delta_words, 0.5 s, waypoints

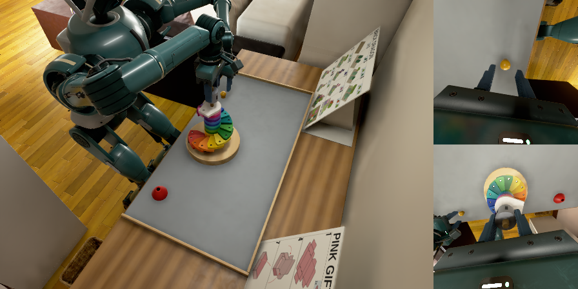R -19 568 663, 0 100 0, -35 0 -94, 38. L 23 755 928, 0 100 0, -84 0 54, 44. Base. Camera 1564, 0 78 63, 100 1 0

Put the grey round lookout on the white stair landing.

R down 28 tipaway 0 close 38 B500500500
